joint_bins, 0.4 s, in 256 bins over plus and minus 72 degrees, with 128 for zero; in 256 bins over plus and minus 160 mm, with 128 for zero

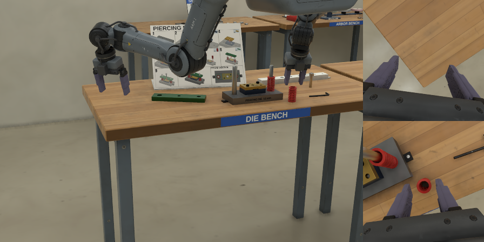R joints 68 71 -113 122 -45 -49 -21, 344 -369 87, 32 -19 -93, -52 -85 0, 47. L joints 25 -2 13 79 36 -102 71, 559 317 116, 11 -22 -97, -88 -48 1, 94. Torso joints 610. Base. Camera -956 1050 566, 78 -53 -32, -56 -83 -1

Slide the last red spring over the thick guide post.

122 123 126 119 140 129 120 128 128 128 128 128 128 128 128 255 128 128 128 128
